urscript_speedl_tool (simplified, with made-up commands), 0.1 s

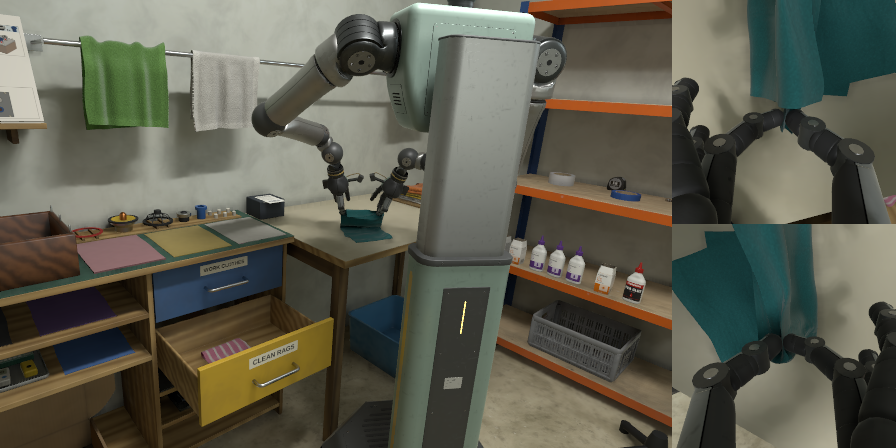R 189 432 1632, -34 90 28, -1 -30 95, 0, tips 0 -11 143, 23 78 145, 0 6 144, -23 78 145. L 49 434 1627, 21 93 29, 1 30 -95, 0, tips 0 10 144, 23 -78 145, 0 -7 145, -23 -78 145. Base. Camera 1286, 2 29 96, 100 -6 0

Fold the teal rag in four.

right: speedl(in_tool([-0.003, 0.077, -0.004, -0.29, 0.01, -0.06]), a=5)
right: rq_move(255)
right: set_thumb([0.000, 0.000, 0.000])
right: set_index([0.000, 0.000, 0.000])
right: set_middle([0.000, 0.000, 0.000])
right: set_ring([0.000, 0.000, 0.000])
left: speedl(in_tool([-0.004, -0.071, -0.006, 0.29, 0.00, 0.08]), a=5)
left: rq_move(255)
left: set_thumb([0.000, 0.000, 0.000])
left: set_index([0.000, 0.000, 0.000])
left: set_middle([0.000, 0.000, 0.000])
left: set_ring([0.000, 0.000, 0.000])
set_base([0.000, 0.000, 0.00])
